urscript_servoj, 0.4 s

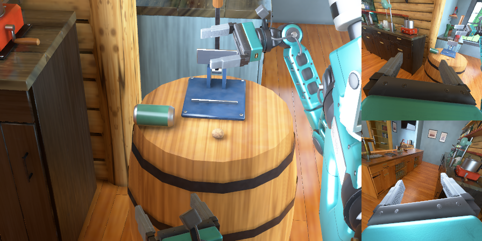R joints -7 28 66 127 -87 75 -50, 354 -443 335, 95 30 -7, 31 -88 36, 94. L joints 4 24 2 137 -100 61 -33, 391 92 284, 48 -88 -7, -88 -47 -7, 94. Torso joints 224. Camera 285 769 943, 10 -82 -57, -99 -11 -1
servoj([-0.1295, 0.4972, 1.1512, 2.2250, -1.5204, 1.3173, -0.8646]) # right
rq_move(0) # right
servoj([0.0762, 0.4115, 0.0358, 2.3900, -1.7417, 1.0637, -0.5778]) # left
rq_move(0) # left
set_torso([0.224])

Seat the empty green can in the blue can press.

servoj([-0.1542, 0.5272, 1.1180, 2.1717, -1.5774, 1.3229, -0.8359]) # right
